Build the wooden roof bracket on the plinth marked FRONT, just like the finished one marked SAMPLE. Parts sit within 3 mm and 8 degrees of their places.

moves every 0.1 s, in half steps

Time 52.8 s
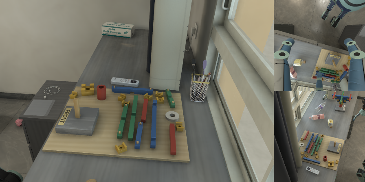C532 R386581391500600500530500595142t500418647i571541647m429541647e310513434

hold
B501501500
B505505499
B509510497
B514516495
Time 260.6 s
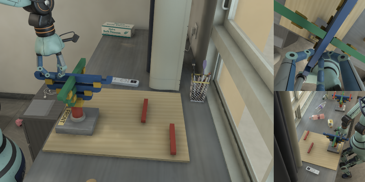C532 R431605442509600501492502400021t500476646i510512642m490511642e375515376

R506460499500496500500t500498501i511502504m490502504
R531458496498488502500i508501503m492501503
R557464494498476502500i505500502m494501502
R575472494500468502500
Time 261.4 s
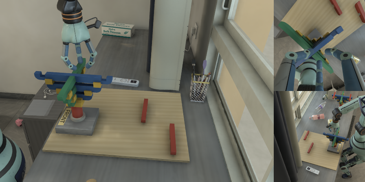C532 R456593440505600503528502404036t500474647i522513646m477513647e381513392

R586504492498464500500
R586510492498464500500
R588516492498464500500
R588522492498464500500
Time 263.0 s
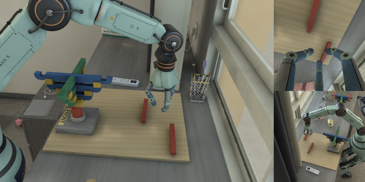C532 R527631433499600501597501475036t500474647i522513646m477513647e446541414

R555572495498476498500
R545562496498482498500
R535552497500486498500
R522538499500490500500
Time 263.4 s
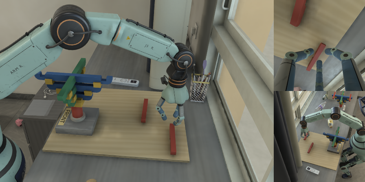C532 R537645432500600500599500489036t500474647i522513646m477513647e456554415

R514526500500494500500
R506514501
R502506500
R500502500
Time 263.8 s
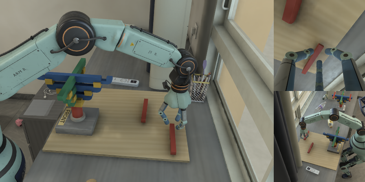C532 R539649432499600500600501492036t500474647i522513646m477513647e459557416

hold
hold
hold
R500510498
R501522496500500498500
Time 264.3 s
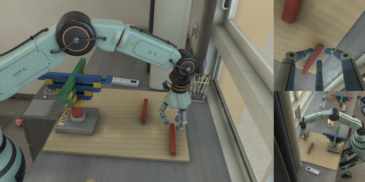C532 R539650432500600500600500492036t500474647i522513646m477513647e459557416

R500530498
R500530500
R500522500
R500512500
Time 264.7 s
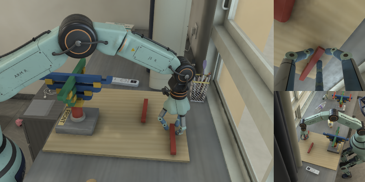C532 R539656431500600500600500492036t500474647i522513646m477513647e460559416

R500506500
hold
hold
hold
Rt500512500i490494500m510494500
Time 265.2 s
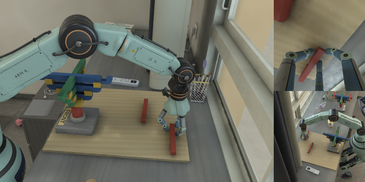C532 R539656431500600500600500492036t500474647i522513646m477513647e460559416

hold
Rt500503499i496498499m504498499
Rt500512493i485490491m515490490
Rt500524485i474483480m527482479
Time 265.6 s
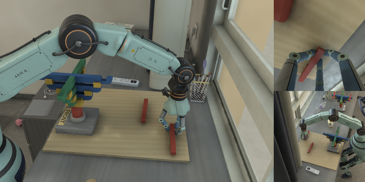C532 R539656431500600500600500492021t500480646i515510645m485510646e460559416

Rt500530481i470480474m531480473
R500490500t500532479i478480479m522480479
R500474500t500533479i476480476m525480476
R492454503t500531480
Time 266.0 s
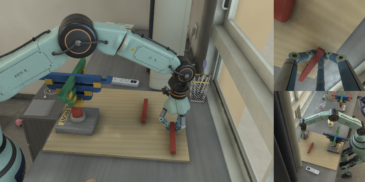C532 R539654431500600500600500492010t500481645i505509641m495509641e459558416

R475436509
R458424514498500502500
R447420519
R443424520
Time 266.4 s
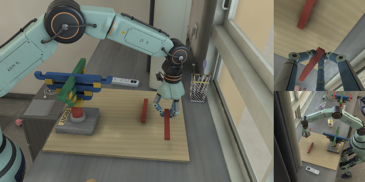C532 R531639434500600499600499492010t500481645i506509641m495509641e451547416

R438424522499500504500
R436428522
R436430522497500504500
R434430523
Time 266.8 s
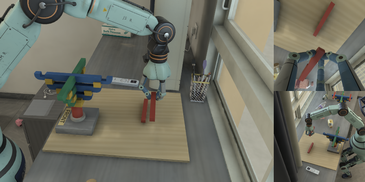C532 R517623439499600498600501492010t500481645i506509641m495509641e438534416

R436432524
R434432525
R432432525497500504500
R430434525
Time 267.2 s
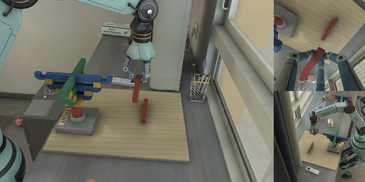C532 R503608444499600497600501492010t500481645i506509641m495509641e425525414

R430436525
R430440525499500504500
R428444524497500504500
R434456523
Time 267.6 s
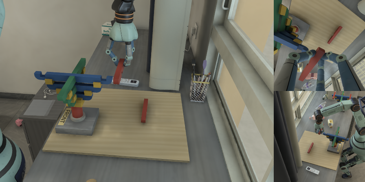C532 R487595450497600496600502492010t500481645i506509641m495509641e413519411

R440470522499500504500
R451488518499500504500
R466506514
R481518507
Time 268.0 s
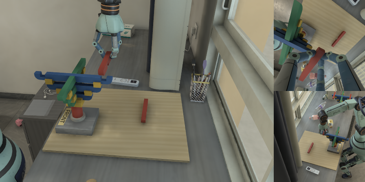C532 R477591453496600495600503492010t500481645i506509641m495509641e407517409

R492522503
R498518502
R500510500
R500504500
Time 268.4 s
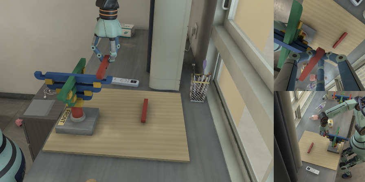C532 R476595454496600495600504492010t500481645i506509641m495509641e407517409

hold
hold
hold
R498510500
R498522498
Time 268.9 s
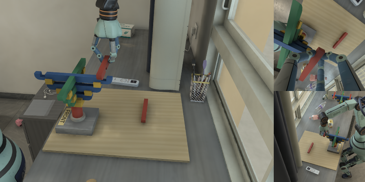C532 R475596454496600495600504492010t500481645i506509641m495509641e407517409

R500524498
R500522498500500502500
R500518500
R500516500
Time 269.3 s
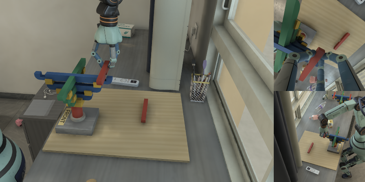C532 R475601454495600495600505492010t500481645i506509641m495509641e408517410

R498518500
R498520500
R500522500
R500520500
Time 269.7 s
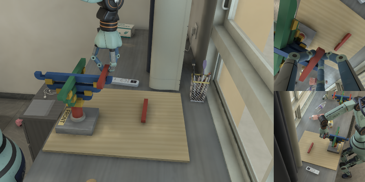C532 R475605454495600495600505492010t500481645i506509641m495509641e408518410

R500516500
R500510500
R500504500500498500500
R500500502
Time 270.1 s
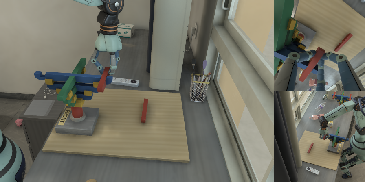C532 R475608454495600495600505492010t500481645i505509641m495509641e409518411

R500500502500498500500
hold
hold
R500498500t500524487i481485484m520485483
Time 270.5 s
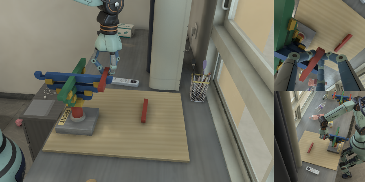C532 R475608454495600495600505493010t500481645i505509641m495509641e409518411

Rt500509496i493494495m507494495
R500498500t500499500i501500500m499500500
R500496500t500497500i503501500m497501500
R502496500t500495500i504502500m496502500
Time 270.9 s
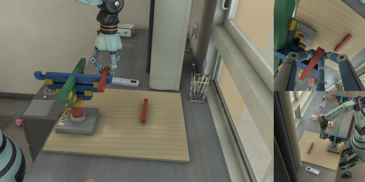C532 R475607454495600495600505493016t500478646i508510642m493510642e409518411

R502496500t500494500i509503502m490503502
R500494500t500494501i512503504m487503504
R500486500t500498501i511502504m488502504
R500470500i508501503
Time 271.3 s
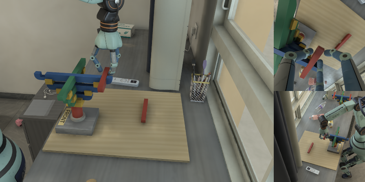C532 R475605454495600495600505493033t500473647i519513645m481513646e409518411

R500454500m496500501
R504444503
R509444505
R523464511m499500501
